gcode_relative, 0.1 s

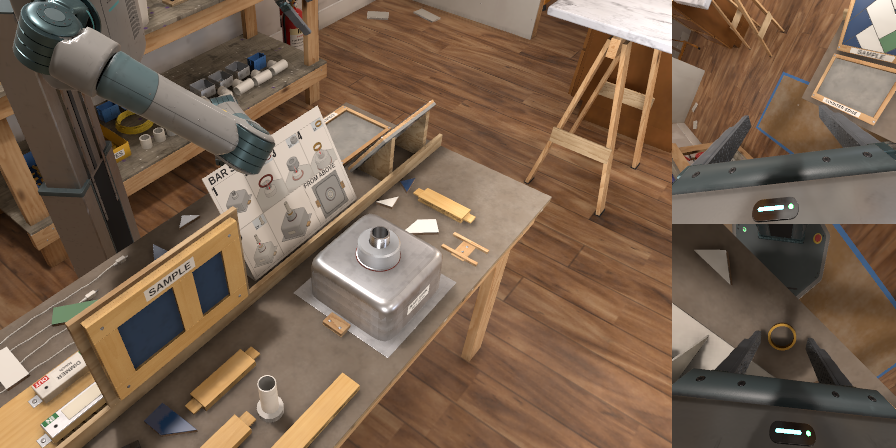R 313 53 844, 0 0 -100, 5 100 0, 84. L 492 531 1152, 47 33 -82, 3 -93 -36, 128. Base. Camera 686 -1261 1979, -4 72 -70, 100 6 0

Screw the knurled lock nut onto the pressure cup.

T1 G91 G1 X0.1 Y-0.7 Z-6.7 A-0.1 B0.0 C2.3 S84.3
